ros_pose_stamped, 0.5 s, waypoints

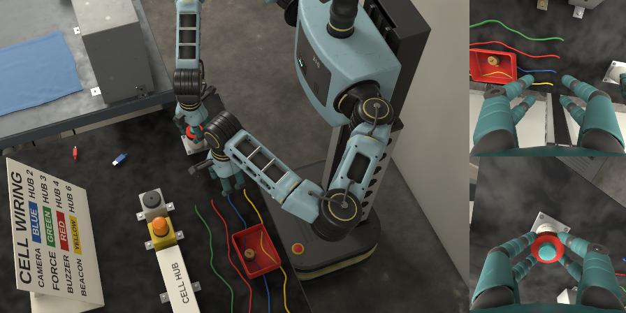R 446 -37 988, 0 0 -100, -48 88 0, 29, tips 19 -23 131, 19 22 130, -19 22 130, -19 -21 130. L 426 188 1072, 0 0 -100, 17 -99 0, 41, tips 19 28 131, 19 -28 132, -19 -28 131, -19 28 131. Base. Camera 621 884 2344, -16 -50 -85, -94 33 -2
right_pose: {position: {x: 0.4456, y: -0.0371, z: 0.9885}, orientation: {x: -0.248, y: 0.969, z: -0.001, w: 0.002}}
right_gripper: {position: 0.0285}
right_thumb: {thumb_x: 0.0186, thumb_y: -0.0231, thumb_z: 0.1305}
right_index: {index_x: 0.0186, index_y: 0.0217, index_z: 0.1300}
right_middle: {middle_x: -0.0186, middle_y: 0.0219, middle_z: 0.1301}
right_ring: {ring_x: -0.0186, ring_y: -0.0212, ring_z: 0.1301}
left_pose: {position: {x: 0.4262, y: 0.1879, z: 1.0717}, orientation: {x: 0.996, y: 0.084, z: -0.001, w: 0.001}}
left_gripper: {position: 0.0407}
left_thumb: {thumb_x: 0.0186, thumb_y: 0.0284, thumb_z: 0.1312}
left_index: {index_x: 0.0186, index_y: -0.0285, index_z: 0.1316}
left_middle: {middle_x: -0.0186, middle_y: -0.0278, middle_z: 0.1313}
left_ring: {ring_x: -0.0186, ring_y: 0.0278, ring_z: 0.1308}
base: {forward: 0.0000, left: 0.0000, turn_left: 0.000}

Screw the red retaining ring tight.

right_pose: {position: {x: 0.4443, y: -0.0365, z: 0.9883}, orientation: {x: -0.239, y: 0.971, z: -0.001, w: 0.001}}
right_gripper: {position: 0.0511}
right_thumb: {thumb_x: 0.0180, thumb_y: -0.0384, thumb_z: 0.1306}
right_index: {index_x: 0.0186, index_y: 0.0374, index_z: 0.1303}
right_middle: {middle_x: -0.0186, middle_y: 0.0370, middle_z: 0.1305}
right_ring: {ring_x: -0.0186, ring_y: -0.0371, ring_z: 0.1307}
left_pose: {position: {x: 0.4259, y: 0.1881, z: 1.0718}, orientation: {x: 0.996, y: 0.084, z: 0.000, w: 0.001}}
left_gripper: {position: 0.0405}
left_thumb: {thumb_x: 0.0186, thumb_y: 0.0282, thumb_z: 0.1312}
left_index: {index_x: 0.0186, index_y: -0.0288, index_z: 0.1316}
left_middle: {middle_x: -0.0186, middle_y: -0.0277, middle_z: 0.1311}
left_ring: {ring_x: -0.0186, ring_y: 0.0275, ring_z: 0.1308}
base: {forward: -0.0001, left: 0.0002, turn_left: 0.000}
